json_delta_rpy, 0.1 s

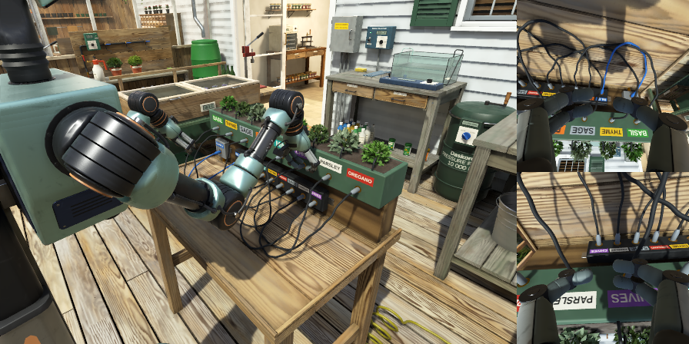R 629 -181 200, 34 -4 -94, 13 99 1, 25, tips 0 -21 130, 12 20 131, -12 21 131. L 483 231 203, 56 1 -83, -1 100 1, 25, tips 0 22 129, 12 -20 130, -12 -20 130. Base. Camera -67 -655 629, 64 61 -47, 68 -73 -3

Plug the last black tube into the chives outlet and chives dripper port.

{"right": {"position": {"x": -11.8, "y": -3.5, "z": 0.1}, "rotation": {"roll": 0.4, "pitch": -1.2, "yaw": 0.4}, "grip": 0.43, "thumb": {"thumb_x": 0.0, "thumb_y": -5.1, "thumb_z": 5.0}, "index": {"index_x": 0.0, "index_y": 4.5, "index_z": 5.0}, "middle": {"middle_x": 0.0, "middle_y": 4.6, "middle_z": 5.1}}, "left": {"position": {"x": -1.1, "y": 0.0, "z": -0.2}, "grip": 0.44, "thumb": {"thumb_x": 0.0, "thumb_y": 4.2, "thumb_z": 5.0}, "index": {"index_x": 0.0, "index_y": -5.6, "index_z": 6.0}, "middle": {"middle_x": 0.0, "middle_y": -5.6, "middle_z": 6.0}}}
